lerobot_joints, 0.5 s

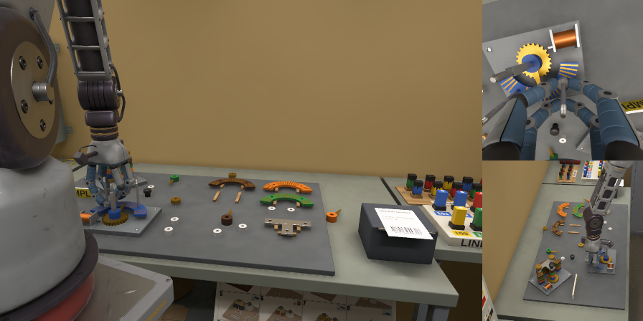R joints -33 43 117 0 21 -61, 639 267 53, -1 0 -100, -8 100 0, 13, tips 19 -13 146, 18 16 146, -18 7 143, -18 -7 143. Torso joints 498. Base. Camera 84 -312 388, 87 38 -31, 40 -92 1
{"j1.pos": -33.4, "j2.pos": 42.8, "j3.pos": 116.6, "j4.pos": 0.1, "j5.pos": 21.1, "j6.pos": -61.2, "grip.pos": 10, "thumb_x.pos": 18.5, "thumb_y.pos": -13.1, "thumb_z.pos": 146.5, "index_x.pos": 18.4, "index_y.pos": 15.6, "index_z.pos": 146.2, "middle_x.pos": -18.4, "middle_y.pos": 6.9, "middle_z.pos": 143.3, "ring_x.pos": -18.4, "ring_y.pos": -6.6, "ring_z.pos": 143.3, "t1.pos": 498.3, "forward.pos": 0.0, "left.pos": 0.0, "turn_left.pos": 0.0}

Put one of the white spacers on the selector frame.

{"j1.pos": -33.4, "j2.pos": 42.8, "j3.pos": 116.7, "j4.pos": 0.1, "j5.pos": 21.0, "j6.pos": -61.2, "grip.pos": 16, "thumb_x.pos": 18.5, "thumb_y.pos": -17.5, "thumb_z.pos": 146.6, "index_x.pos": 18.4, "index_y.pos": 20.1, "index_z.pos": 146.4, "middle_x.pos": -18.4, "middle_y.pos": 11.0, "middle_z.pos": 143.4, "ring_x.pos": -18.4, "ring_y.pos": -10.7, "ring_z.pos": 143.4, "t1.pos": 498.3, "forward.pos": 0.0, "left.pos": 0.1, "turn_left.pos": 0.0}
